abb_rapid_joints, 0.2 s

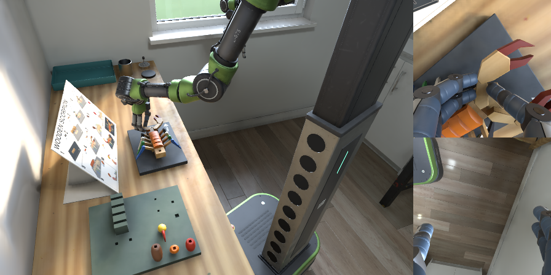R joints 4 50 25 -3 -116 -4, 646 -265 208, 0 0 -100, 100 0 0, 126, tips 0 -75 146, 12 74 147, -12 74 147. L joints 30 14 65 39 -81 82, 509 396 78, -1 3 -100, 50 -87 -3, 10, tips 0 14 145, 12 -14 146, -12 -14 146. Torso joints 822. Base. Camera -385 797 851, 57 -49 -66, -63 -78 3
T_ROB_R: MoveAbsJ [4.1,50.5,25.1,-2.9,-115.5,-4.4], vmax, fine, tool0;
T_ROB_R: g_MoveTo 126.1;
T_ROB_R: Set_thumb [0.0,-74.9,145.6];
T_ROB_R: Set_index [11.5,73.6,146.7];
T_ROB_R: Set_middle [-11.5,73.6,146.7];
T_ROB_L: MoveAbsJ [30.2,14.0,64.7,38.7,-81.2,82.3], vmax, fine, tool0;
T_ROB_L: g_MoveTo 10.4;
T_ROB_L: Set_thumb [0.0,13.8,144.6];
T_ROB_L: Set_index [11.5,-13.6,145.8];
T_ROB_L: Set_middle [-11.5,-13.8,145.9];
Set_torso [821.5];
Set_base [0.0,0.0,0.0];

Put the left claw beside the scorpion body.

T_ROB_R: MoveAbsJ [4.1,50.7,24.7,-2.9,-115.3,-4.3], vmax, fine, tool0;
T_ROB_L: MoveAbsJ [30.1,14.2,64.1,38.8,-80.7,82.1], vmax, fine, tool0;
T_ROB_L: g_MoveTo 0.0;
T_ROB_L: Set_thumb [0.0,2.7,140.5];
T_ROB_L: Set_index [11.5,-2.8,140.9];
T_ROB_L: Set_middle [-11.5,-2.9,141.6];
Set_base [-0.1,0.0,0.0];
